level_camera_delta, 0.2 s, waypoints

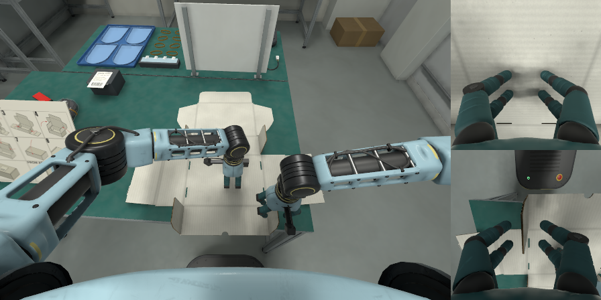R 144 569 167, 0 100 0, -100 0 1, 44, tips 19 -30 131, 19 30 131, -19 30 131, -19 -30 131. L 23 642 301, -1 100 0, 1 0 100, 44, tips 19 30 131, 19 -30 131, -19 -30 131, -19 29 131. Base. Head 0 57. Camera 660, 0 84 55, 100 0 0

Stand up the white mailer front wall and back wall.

R500500501500500500501t500500500i500500500m500500500r500500500 L499508500500500500501t500500500i500499501m500498501r500503501 B500500500
